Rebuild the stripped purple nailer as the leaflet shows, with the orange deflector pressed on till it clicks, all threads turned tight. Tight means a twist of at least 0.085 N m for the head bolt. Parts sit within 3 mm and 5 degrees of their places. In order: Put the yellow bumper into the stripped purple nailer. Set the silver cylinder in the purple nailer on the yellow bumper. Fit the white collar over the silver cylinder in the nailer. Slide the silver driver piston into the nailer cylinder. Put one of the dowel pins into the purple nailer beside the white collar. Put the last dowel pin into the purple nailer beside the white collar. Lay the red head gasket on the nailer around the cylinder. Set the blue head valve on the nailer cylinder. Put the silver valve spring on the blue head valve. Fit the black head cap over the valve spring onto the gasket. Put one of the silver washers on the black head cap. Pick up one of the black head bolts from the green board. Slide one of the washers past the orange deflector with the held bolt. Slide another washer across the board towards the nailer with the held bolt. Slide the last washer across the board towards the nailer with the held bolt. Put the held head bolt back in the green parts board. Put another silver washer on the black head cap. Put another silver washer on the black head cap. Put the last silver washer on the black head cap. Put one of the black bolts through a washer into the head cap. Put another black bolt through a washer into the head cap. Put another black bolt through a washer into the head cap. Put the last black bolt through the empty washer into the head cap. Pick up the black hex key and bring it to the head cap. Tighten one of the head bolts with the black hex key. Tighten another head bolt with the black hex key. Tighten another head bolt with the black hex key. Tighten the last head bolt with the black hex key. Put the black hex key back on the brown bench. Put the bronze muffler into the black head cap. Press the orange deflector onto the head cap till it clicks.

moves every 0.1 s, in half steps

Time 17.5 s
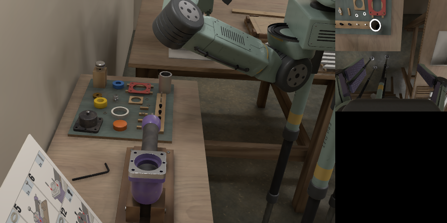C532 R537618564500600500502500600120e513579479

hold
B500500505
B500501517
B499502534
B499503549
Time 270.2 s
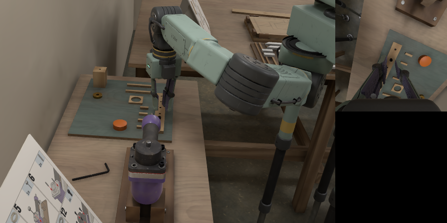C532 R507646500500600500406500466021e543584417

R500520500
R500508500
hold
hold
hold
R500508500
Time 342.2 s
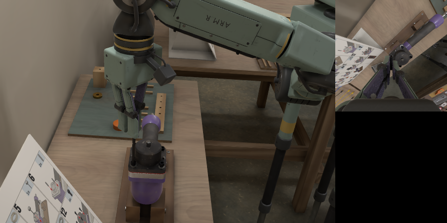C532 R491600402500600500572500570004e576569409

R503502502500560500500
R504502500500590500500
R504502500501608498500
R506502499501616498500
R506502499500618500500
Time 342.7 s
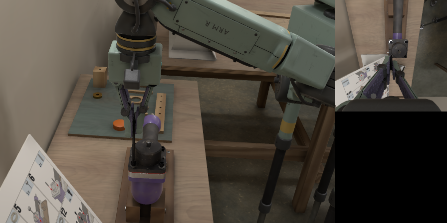C532 R493600403500600500599500486004e576574406

R506502499500616500500
R505502496500616500500
R505502496500620500500e500510496
R503502495500618500500
R502502494500618500500e501502498
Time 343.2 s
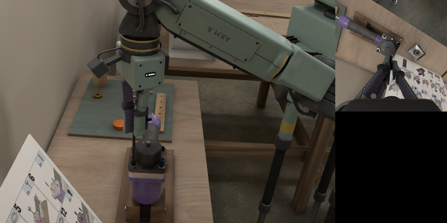C532 R494600402500600500534500406004e575578404

R500502496500618500500e500496500
R499502494500618500500
R499502494500618500500e499498502
R496502495500620500500
R495502497500618500500
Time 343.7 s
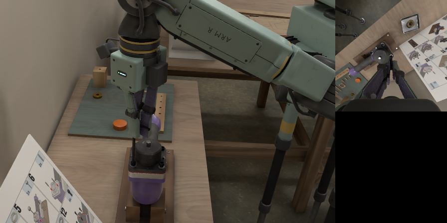C532 R494600400500600500433500426004e575578404

R495502497500618500500e491510496
R494502498500620500500e496504500
R496502500500618500500e496502500
R494502501500618500500e494502501
R494502501501618498500e494500501
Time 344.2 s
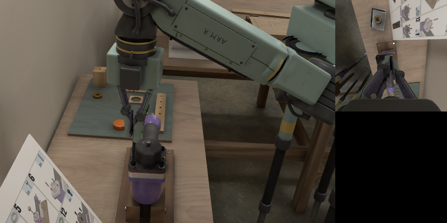C532 R492600400500600499403500525004e573579404

R495502504501616498500e494500501
R495502504501620498500e494502501
R497502505501616498500e494502501
R498502506501598498500
R500500504500572500500e500500500
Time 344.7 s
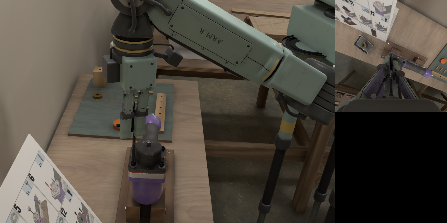C532 R491600401500600499468501595004e572580404

R501494503501532498500
R500490500503494499500
R501488498500464500500
R501492498500444500500
R502498497500418500500
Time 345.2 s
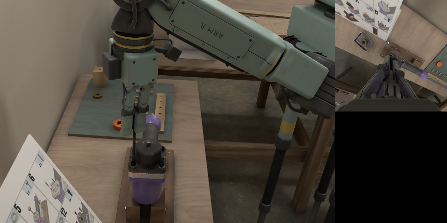C532 R491598401500600500448500585004e572577405

R503500495500394500500
R505500496500384500500e518474509
R507500497500380500500
R506500499500380500500e513484506
R504500500500382500500
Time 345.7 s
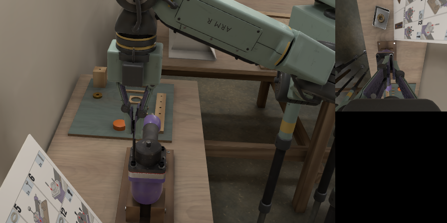C532 R492598400500600500400500506004e575572407

R506500502500382500500
R506498502500382500500
R505498503502382501500e509490504
R502500504502380501500e508494503
R504502505500380500500e504502498
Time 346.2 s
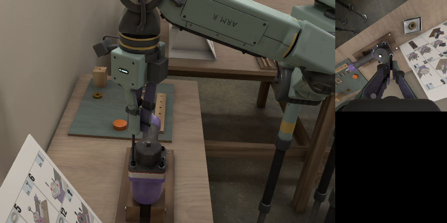C532 R494598401500600501458500409004e578568409

R503500507500382500500e503498499
R501500506500380500500e502496501
R500500504500380500500e497504498
R497500505500380500500
R497500505500380500500e494504498
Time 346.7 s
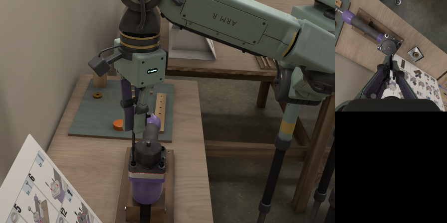C532 R494598402500600500562500421004e579568409

R497498505500380500500
R494500501500380500500e492504497
R494498501500382500500
R494500501500380500500e493502500
R494500501500382500500e494502501
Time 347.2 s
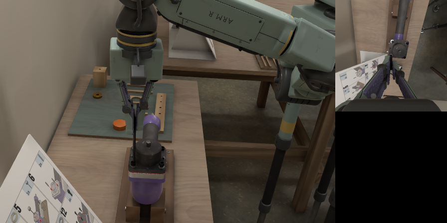C532 R492598403500600500598500519004e577568409

R494502498502386501500e493504500
R497500498500408500500e494506498
R498500499500440500500
R498504499500470500500
R499508497
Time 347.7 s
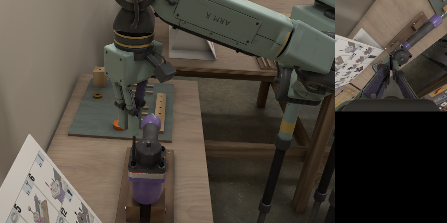C532 R491599402500600500570500571004e576568409

R500510500500498500500
R500508500
hold
hold
R502502501500530500500
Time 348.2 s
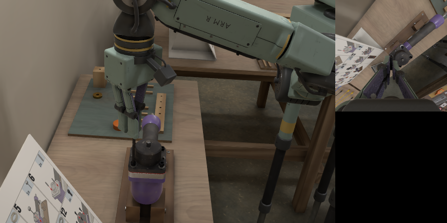C532 R491600402500600500572500570004e577569409

R503502502500562500500
R503502502501588498500
R506502502501608498500
R506502502500616500500
R507502500500618500500
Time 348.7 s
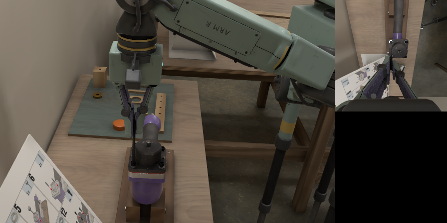C532 R493600403500600499599500487004e576574406

R506502499501618498500
R505502496501620498500
R505502496500618500500e500508496
R503502495500616500500
R500502496500616500500e503498499
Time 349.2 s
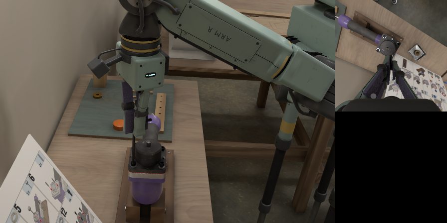C532 R494600402500600500534500406004e575578404

R500502496501618498500
R499502494500616500500e497508498
R499502494500616500500e502498501
R496502495500620500500
R495502497500616500500e497502501
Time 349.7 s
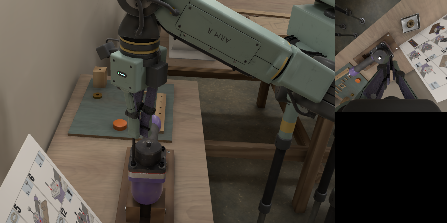C532 R494600400500600500433500426004e575578404

R495502497500618500500e500494504
R494502498500620500500
R493502500500618500500e493502500
R494502501500616500500e494496501
R494502501500618500500
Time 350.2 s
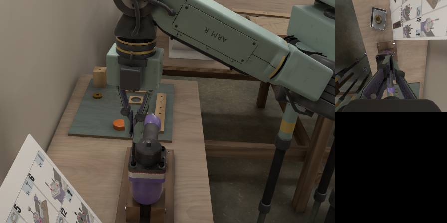C532 R492600400500600499403500525004e574578404

R495502504501620498500e496500502
R495502504501618498500e498494503
R497502505501612498500
R498502503501598498500
R500500504503576499500
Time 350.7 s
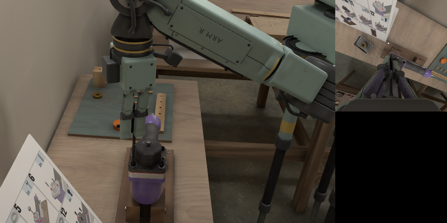C532 R491600401500600500469500595004e572579404

R501496503502532501500
R502490501500494500500
R501488498500464500500
R501492498500444500500e505480508
R502498497500418500500
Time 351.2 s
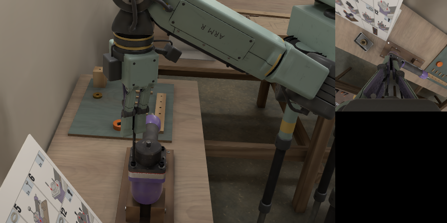C532 R491599401500600500448500586004e572578405

R503498495500394500500
R505500496500382500500
R507500497500380500500
R506500499502382501500
R504498500502384501500
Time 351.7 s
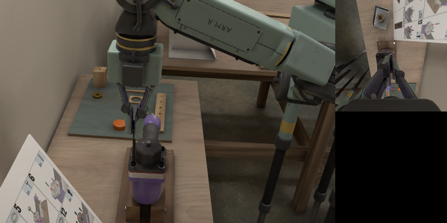C532 R493599400500600500400500495004e576572407

R504500500500380500500
R505500503500382500500
R505500503500382500500e509490504
R505500503500382500500e506500499
R502500504500382500500e500508496
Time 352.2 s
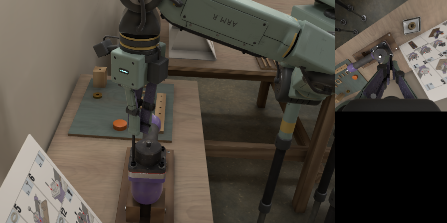C532 R494599401500600500458500409004e578568409

R501500506500380500500
R500500507500380500500e500502500
R500498507500380500500e500500500
R497500505502382501500e497504498
R498500503502382501500e497498501
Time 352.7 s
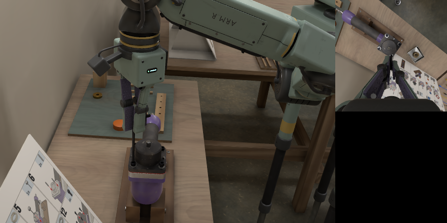C532 R493599402500600500562500421004e578568409

R496500502500380500500e496504500
R496500502500382500500e494498501
R493500503500380500500e495494504
R494500501500382500500e494500501
R496500500500382500500e493502500
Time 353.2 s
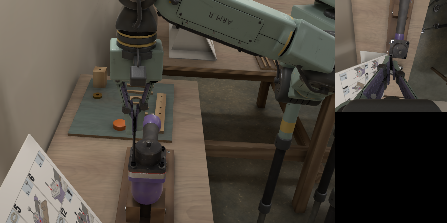C532 R492598403500600500600500509004e577568409

R494500498500386500500e493502500
R496500500500408500500e492506497
R498500499500442500500
R499504497500470500500
R501508498
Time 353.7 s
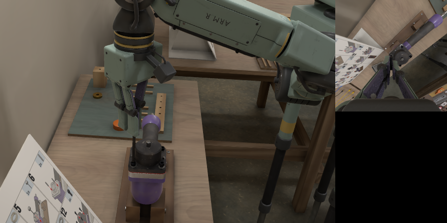C532 R491599402500600500570500571004e576569409

R500510500500498500500
R500508500
hold
R500502500
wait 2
R502502501501528498500
